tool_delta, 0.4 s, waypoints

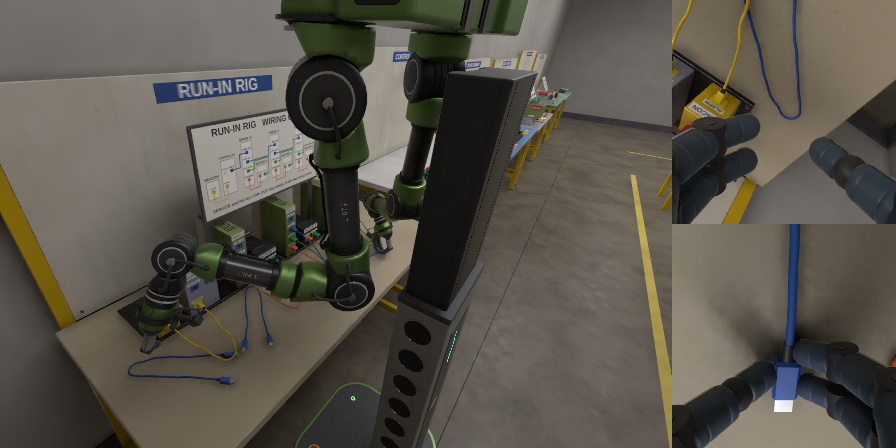R 245 822 1208, 9 99 7, -59 0 80, 9, tips 0 -13 144, 12 14 146, -12 14 146. L -362 600 518, -28 91 31, -19 27 -95, 30, tips 0 24 145, 12 -23 146, -12 -23 147. Base. Camera 843, 2 50 87, 100 -5 0

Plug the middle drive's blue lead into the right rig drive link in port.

R512516460490497497491t500509497i500493498m500491497 L500500499500500500499t500499500i500500500m500501500 B500500500
